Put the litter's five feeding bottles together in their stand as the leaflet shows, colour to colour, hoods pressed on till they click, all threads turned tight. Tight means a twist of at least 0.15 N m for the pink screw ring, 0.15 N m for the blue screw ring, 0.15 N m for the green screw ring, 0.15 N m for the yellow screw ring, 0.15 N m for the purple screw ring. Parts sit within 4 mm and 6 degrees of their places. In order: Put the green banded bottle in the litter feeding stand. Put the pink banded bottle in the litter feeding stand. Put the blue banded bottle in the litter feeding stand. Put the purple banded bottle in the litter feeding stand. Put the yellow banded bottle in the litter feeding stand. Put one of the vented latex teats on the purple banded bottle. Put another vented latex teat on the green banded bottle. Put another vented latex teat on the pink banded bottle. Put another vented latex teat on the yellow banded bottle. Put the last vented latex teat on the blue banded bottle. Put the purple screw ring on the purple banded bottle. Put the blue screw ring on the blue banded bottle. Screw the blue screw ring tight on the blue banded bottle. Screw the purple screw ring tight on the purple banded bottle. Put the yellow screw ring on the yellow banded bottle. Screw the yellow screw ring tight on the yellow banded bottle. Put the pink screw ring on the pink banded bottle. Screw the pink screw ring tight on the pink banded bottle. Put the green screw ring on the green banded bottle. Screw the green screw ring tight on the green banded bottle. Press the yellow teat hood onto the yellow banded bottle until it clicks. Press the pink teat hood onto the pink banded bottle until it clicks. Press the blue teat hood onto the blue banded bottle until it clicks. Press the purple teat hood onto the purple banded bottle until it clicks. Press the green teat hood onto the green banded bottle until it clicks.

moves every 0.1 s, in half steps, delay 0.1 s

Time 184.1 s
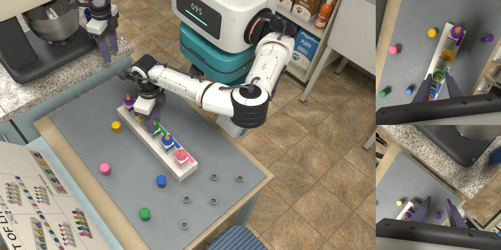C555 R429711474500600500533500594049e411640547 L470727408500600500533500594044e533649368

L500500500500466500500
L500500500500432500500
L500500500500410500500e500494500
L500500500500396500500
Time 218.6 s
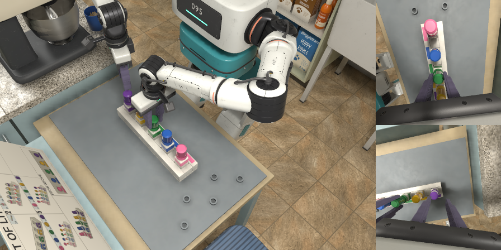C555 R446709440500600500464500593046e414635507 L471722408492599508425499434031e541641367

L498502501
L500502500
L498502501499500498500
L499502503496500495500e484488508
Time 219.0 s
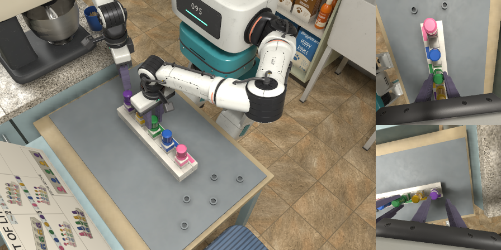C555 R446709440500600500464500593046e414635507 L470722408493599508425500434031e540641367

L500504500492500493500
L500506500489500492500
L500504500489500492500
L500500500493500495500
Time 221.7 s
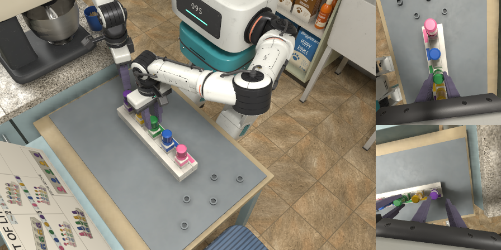C555 R446709440500600500464500593046e414635507 L470724408500600500425500434031e533640370

hold
hold
hold
L500488500e502486504
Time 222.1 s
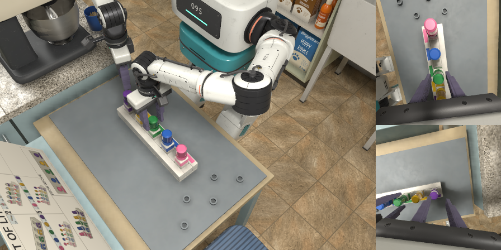C555 R446709440500600500464500593046e414635507 L470724408500600500425500434046e533640370

L500464500
L506442495
L518426487
L538432477
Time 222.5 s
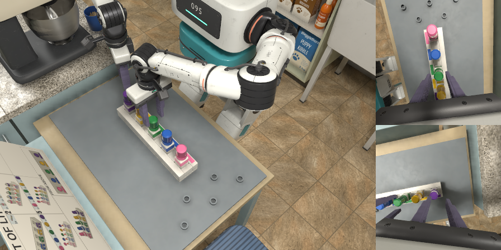C555 R446709440500600500464500593046e414635507 L472712407499600500425500434046e538634370

L560450464
L576468454e588492484
L580474450
L581476452
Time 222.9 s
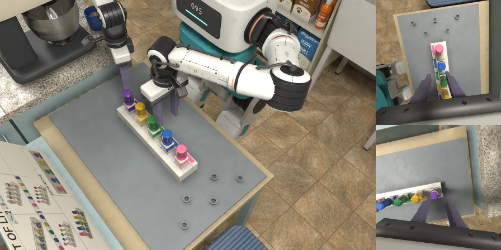C555 R446709440500600500464500593046e414635507 L487704397499600500425499434046e556633367

L579478452
L572482456
L558484463
L538490477
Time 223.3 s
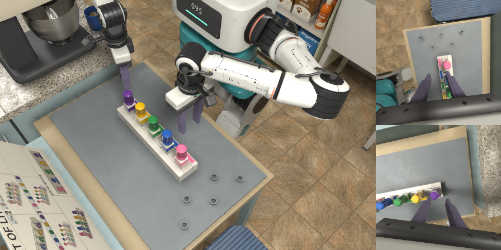C555 R446709440500600500464500593046e414635507 L502699388499600500425499434046e575637366

L517496489
hold
hold
hold
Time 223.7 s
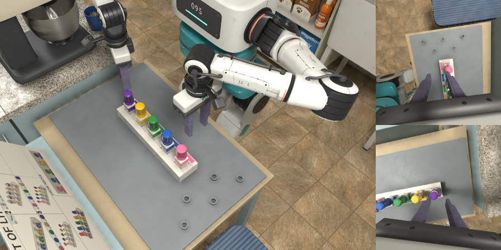C555 R446709440500600500464500593046e414635507 L504699387500600500425500434046e577638366

hold
hold
hold
hold
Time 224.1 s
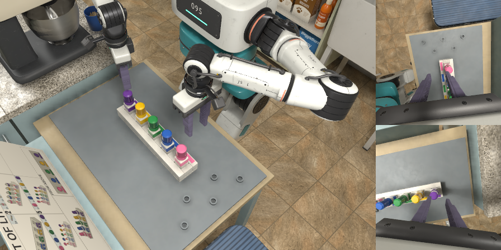C555 R446709440500600500464500593046e414635507 L504699387500600500425500434046e577638366

hold
hold
hold
hold
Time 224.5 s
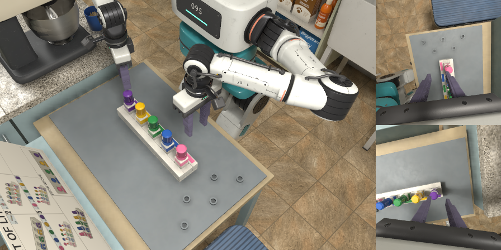C555 R446709440500600500464500593046e414635507 L504699387500600500425500434046e577638366

done
